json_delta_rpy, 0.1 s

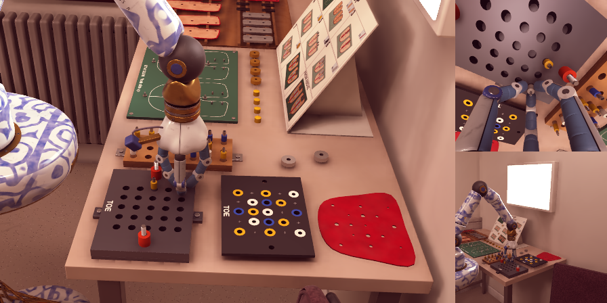R 450 -60 40, 0 1 -100, 3 100 1, 13, tips 0 -15 146, 12 7 146, -12 7 147. Base. Camera 513 -882 702, 1 81 -58, 100 1 4

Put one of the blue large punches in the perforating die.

{"arm": {"position": {"x": -0.9, "y": 0.1, "z": 6.8}, "grip": 0.11}}
